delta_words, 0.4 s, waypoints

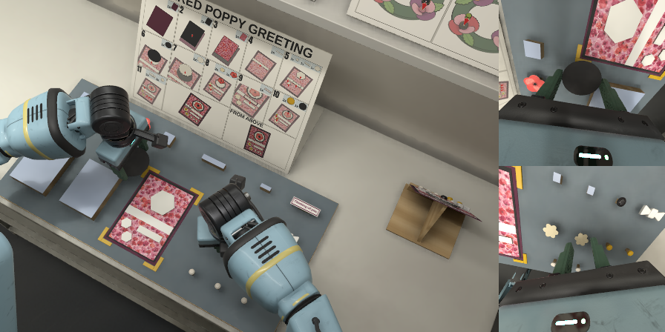R -38 1056 310, 0 100 0, 100 0 3, 33. L -250 1056 501, 0 100 0, -48 0 -88, 70. Base. Camera 1107, 0 91 42, 100 0 0

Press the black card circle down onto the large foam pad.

R right 0 L right 52 down 5 near 68 tipaway 0 B500500500
